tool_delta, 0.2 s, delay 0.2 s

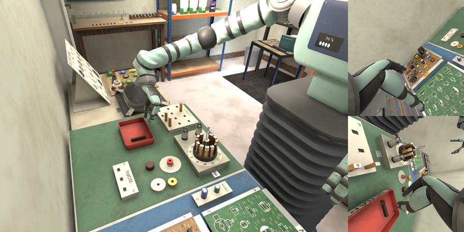R -87 463 621, -33 91 -25, 64 2 -77, 9, tips 13 24 105, 13 54 106, 6 37 61. L 263 245 188, 0 100 0, 90 0 43, 81, tips 13 10 103, 18 -89 104, 3 -90 105. Base. Camera 562, 1 59 81, 100 -2 0

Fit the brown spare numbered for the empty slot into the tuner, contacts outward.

R545506471470499423499t500500500i500500500m500500500 L500500500 B500500500
